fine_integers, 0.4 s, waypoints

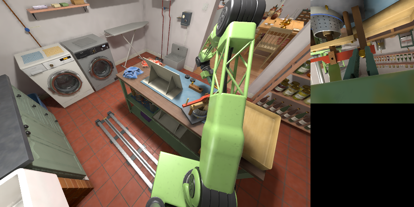R 753 -93 201, -71 -51 -49, 58 -81 0, 17. Base. Camera 14 213 766, 61 15 -78, 24 -97 0
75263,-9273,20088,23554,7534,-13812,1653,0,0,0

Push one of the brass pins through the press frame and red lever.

73303,-10623,19995,23489,7631,-13779,923,9,5,0
